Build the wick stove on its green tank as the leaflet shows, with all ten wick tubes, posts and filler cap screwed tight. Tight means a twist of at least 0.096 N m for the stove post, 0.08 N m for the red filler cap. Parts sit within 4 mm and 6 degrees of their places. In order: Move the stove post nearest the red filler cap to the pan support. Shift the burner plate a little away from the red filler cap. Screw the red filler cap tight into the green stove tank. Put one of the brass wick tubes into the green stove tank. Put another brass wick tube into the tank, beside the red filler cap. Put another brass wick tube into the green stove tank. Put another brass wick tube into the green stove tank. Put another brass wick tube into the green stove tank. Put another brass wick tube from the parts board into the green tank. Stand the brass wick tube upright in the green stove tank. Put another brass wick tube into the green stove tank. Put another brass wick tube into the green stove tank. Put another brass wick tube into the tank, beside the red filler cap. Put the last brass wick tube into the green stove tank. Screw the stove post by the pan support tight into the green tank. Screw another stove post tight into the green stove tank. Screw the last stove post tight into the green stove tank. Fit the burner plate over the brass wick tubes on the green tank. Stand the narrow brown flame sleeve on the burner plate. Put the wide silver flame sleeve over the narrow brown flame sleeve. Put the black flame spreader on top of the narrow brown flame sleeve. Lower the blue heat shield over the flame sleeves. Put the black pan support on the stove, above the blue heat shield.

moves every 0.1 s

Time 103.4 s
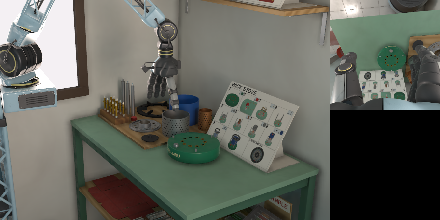C521 R502659704500600500457500590152t500408676i530590678m500590678r470590678e416513692

hold
B500500498
B500500493
B500500486
B500500479
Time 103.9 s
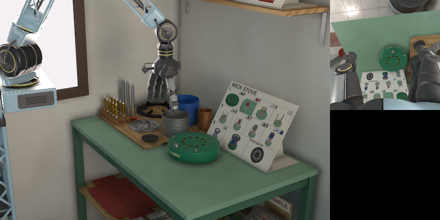C521 R502659700500600500460500592152t500408676i530590678m500590678r470590678e415513690

R500500499 B500500472
B500500466
B500500460
B500500454
R500500499 B500500448
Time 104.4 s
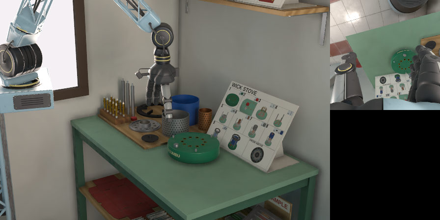C521 R499659679500600500472500596152t500408676i530590678m500590678r470590678e412513681

B500500443
B500500438
B500500434
R499499500 B500500430
B500500427
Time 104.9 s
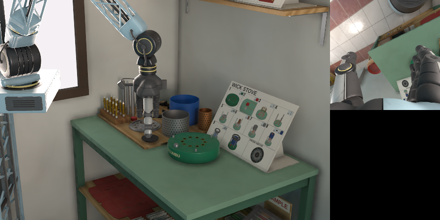C521 R485659639500600500498500600152t500408676i530590678m500590678r470590678e403513665

B500500424
B500500422
B500500421
B500500421
R500500500 B500500420
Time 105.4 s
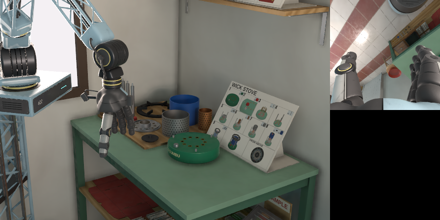C521 R458659601500600500527500596152t500408676i530590678m500590678r470590678e387513650

B500500420
B500500422
R499500500 B500500424
B500500426
R500500500 B500500428
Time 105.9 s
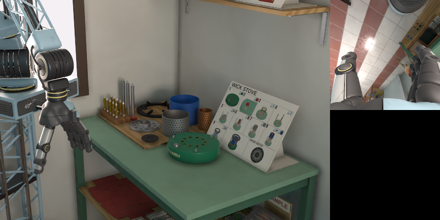C521 R421659572500600500554500584152t500408676i530590678m500590678r470590678e367513639

B500500432
B500500436
B500500440
B500500445
B500500451
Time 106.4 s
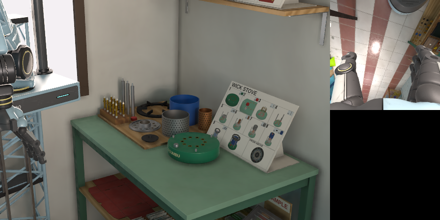C521 R388659558500600500572500570152t500408676i530590678m500590678r470590678e350513635

R501500501 B500500457
B500500462
B500500469
B500500476
R501499500 B500500482
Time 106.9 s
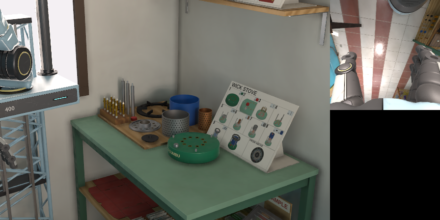C521 R369659554500600500579500561152t500408676i530590678m500590678r470590678e340513635

R502499500 B500500489
B501500496
B509500500
B522500501
B536500501
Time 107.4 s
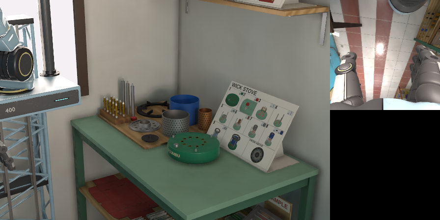C521 R371658548500600500580500560152t500408676i530590678m500590678r470590678e341513632

B547500500
B554500500
B558500501
B559500501
B556500500
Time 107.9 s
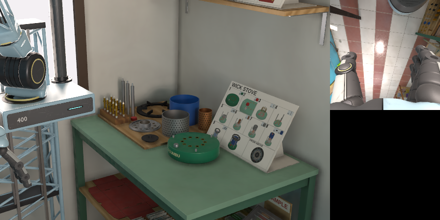C521 R390659524500600500580500560152t500408676i530590678m500590678r470590678e358513609

B548500500
B536500500
B522500500
B509500501
B501500506
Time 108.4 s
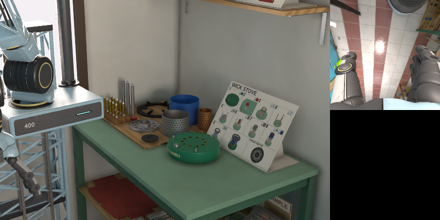C521 R398659513500600500580500560152t500408676i530590678m500590678r470590678e368513595

B499500514
B499500523
R502501500 B500500532
B500500540
B500500547
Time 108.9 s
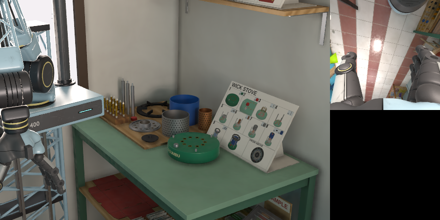C521 R416659518500600500573500569152t500408676i530590678m500590678r470590678e376513596

B499500554
R501499501 B499500560
B500500565
B500500570
B500500574
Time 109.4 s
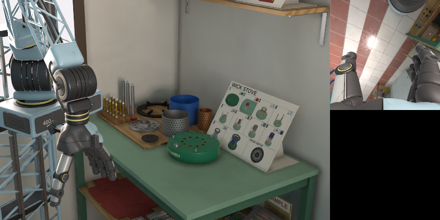C521 R451659533500600500554500584152t500408676i530590678m500590678r470590678e393513599

R500500500 B500500576
B500500577
B500500578
B500500577
B500500575
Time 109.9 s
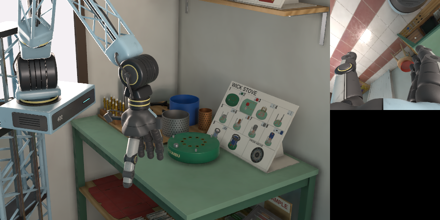C521 R488659561500600500528500596152t500408676i530590678m500590678r470590678e413513607

B500500572
B500500569
B500500564
B500500559
B500500552
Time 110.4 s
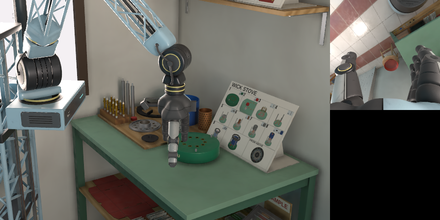C521 R509659590500600500506500600152t500408676i530590678m500590678r470590678e428513620

B500500545
R499500499 B500500538
B500500530
B500500521
B500500511
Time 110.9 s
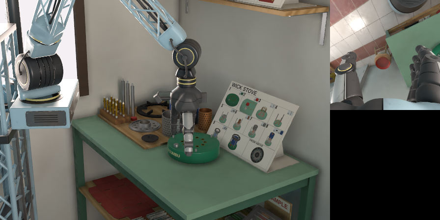C521 R519659609500600500492500600152t500408676i530590678m500590678r470590678e434513627

R499500499
hold
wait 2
Ri500501499r500501499
Ri500509496r500509496
Ri500517491r500517491
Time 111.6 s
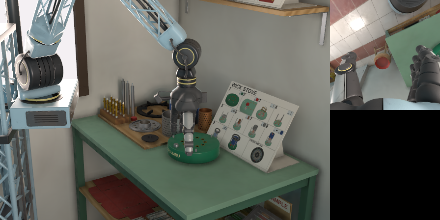C521 R519659609500600500492500600152t500408676i530592677m500590678r470592677e434513628

Ri500526485r500526485
Ri500521487r500521487
Ri500515490r500515490
Ri500510492r500510492
R500500501
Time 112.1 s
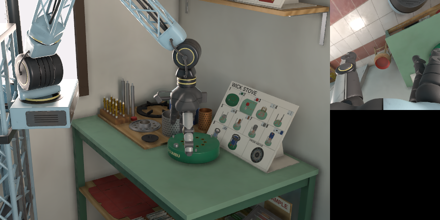C521 R519659609500600500492500600152t500407676i530623658m500590678r470623658e434513628

hold
R499500504500501500500t500503500m500498500
R497500512500503500500t500506500m500494500
R494500523500507500500t500509500m500491500
R491500537500511500500t500510500m500490500
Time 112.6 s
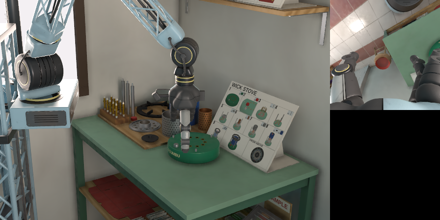C521 R518659614500600500497500600147t500414676i530623659m500584679r470623659e434512631

R488501547500514500500t500510499m500490499
R487501552500516500500t500508499m500490499
R486501553500517500500t500507500m500490500
R486501553500516500500t500506500m500490500
R486500554501516501500t500507500m500489500
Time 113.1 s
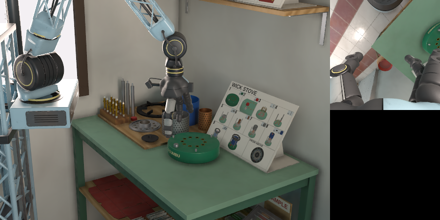C521 R510660644500600499530501595115t500427676i530623659m500566678r470623659e431506647

R485500554501516501500t500507500m500489500
R486501553501516500500t500508500m500489500
R486501554501516500500t500508500m500489500
R486501554501516500500t500509500m500489500
R487501553501516500500t500509499m500489500
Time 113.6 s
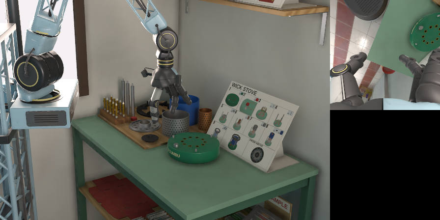C521 R502660674500600499558500582088t500438676i530623659m500549678r470623659e428502661

R486501553501517500500t500509499m500488500
R486501554501517501500t500509500m500488500
R486501554501516501500t500509500m500488500
R486501553501516500500t500510500m500495500
R486501553501516500500t500511500m500495500
